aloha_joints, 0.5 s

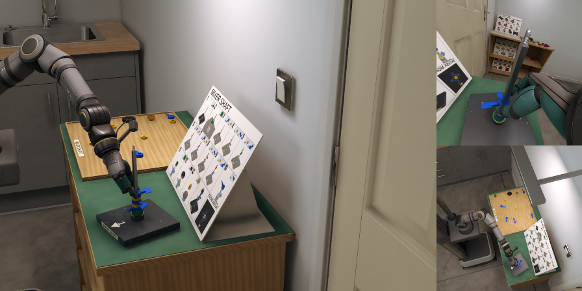R joints 9 53 -54 87 42 18 49, 447 -466 98, 48 -16 -86, -32 -95 0, 12, tips 14 20 105, 13 53 106, 6 36 58. Torso joints 506. Base. Camera 212 -1771 760, 30 87 -38, 94 -33 0
[0.157, 0.928, -0.947, 1.517, 0.740, 0.314, 0.849, 0.15, 0.014, 0.020, 0.105, 0.013, 0.053, 0.106, 0.006, 0.036, 0.058, 0.506, 0.000, 0.000, 0.000]

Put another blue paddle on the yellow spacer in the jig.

[0.107, 0.813, -0.983, 1.632, 0.710, 0.304, 0.805, 0.25, 0.014, 0.014, 0.105, 0.013, 0.062, 0.106, 0.006, 0.036, 0.058, 0.506, 0.000, 0.000, 0.000]
